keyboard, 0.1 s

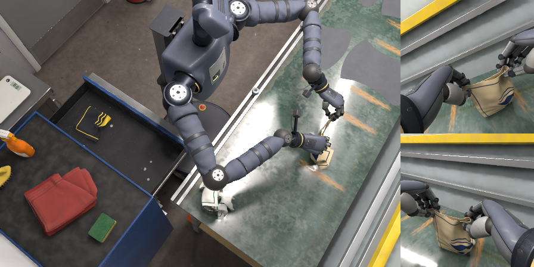R 482 1369 542, 49 78 40, 84 -29 -46, 0, tips 17 45 121, 22 59 125, 4 58 124, -13 54 122, -28 57 109. L 535 1368 637, 12 92 -37, -84 29 46, 0, tips 15 -46 121, 22 -57 125, 4 -56 124, -12 -53 122, -27 -55 109. Base. Camera 1581, -1 92 38, 100 2 0

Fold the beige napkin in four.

R> a7 f8 w4 L> a8 f8 w4
